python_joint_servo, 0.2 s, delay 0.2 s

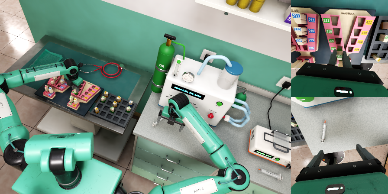R joints 105 55 -88 113 -77 99 -121, 512 -264 257, 0 0 -100, 0 -100 0, 110. L joints 95 58 -102 97 92 -82 28, 599 371 93, -1 0 -100, -17 -98 0, 19. Torso joints 530. Camera -79 -243 1248, 57 13 -81, 36 -93 11
right.servo_j([1.829, 0.965, -1.540, 1.980, -1.338, 1.734, -2.105])
right.gripper.move(0.110)
left.servo_j([1.654, 1.019, -1.776, 1.687, 1.604, -1.440, 0.487])
left.gripper.move(0.019)
torso.move(0.530)

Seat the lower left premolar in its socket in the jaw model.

left.servo_j([1.648, 1.017, -1.776, 1.686, 1.600, -1.434, 0.490])
left.gripper.move(0.015)
